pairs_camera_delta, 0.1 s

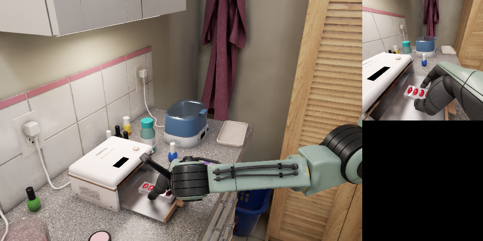R -66 194 786, -54 60 59, 43 -40 81, 19, tips 20 29 149, 21 81 151, 8 53 89, -13 49 79. Camera 552, -1 -90 -44

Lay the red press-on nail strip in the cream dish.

position x=+0 y=+1 z=+0 rotation rx=+0.1 ry=+0.0 rz=-0.1 grip=-15 thumb thumb_x=+0 thumb_y=+12 thumb_z=-3 index index_x=+1 index_y=-13 index_z=-4 middle middle_x=+0 middle_y=+0 middle_z=-4 ring ring_x=+0 ring_y=+0 ring_z=-4
